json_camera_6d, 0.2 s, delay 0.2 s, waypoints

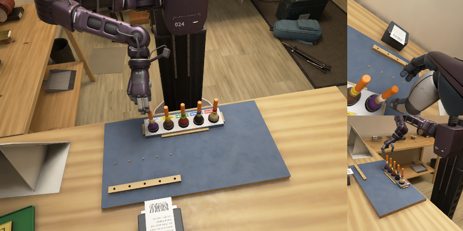R -82 -34 704, 10 64 76, -11 77 -63, 40, tips 12 13 104, 20 65 105, 6 65 105, -9 34 52, -18 33 47. Base. Camera 719, -6 -59 -81
{"arm": {"position": [-0.082, -0.034, 0.704], "rotation": [0.989, 0.025, -0.147, -0.113, 0.766, -0.633], "gripper": 0.040, "thumb": [0.012, 0.013, 0.104], "index": [0.020, 0.065, 0.105], "middle": [0.006, 0.065, 0.105], "ring": [-0.009, 0.034, 0.052], "little": [-0.018, 0.033, 0.047]}, "base": [0.000, 0.000, 0.000]}

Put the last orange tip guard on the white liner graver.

{"arm": {"position": [-0.078, -0.091, 0.675], "rotation": [0.989, 0.021, -0.149, -0.112, 0.764, -0.635], "gripper": 0.040, "thumb": [0.013, 0.012, 0.104], "index": [0.020, 0.065, 0.105], "middle": [0.006, 0.066, 0.105], "ring": [-0.009, 0.034, 0.055], "little": [-0.018, 0.033, 0.048]}, "base": [0.000, 0.000, 0.000]}
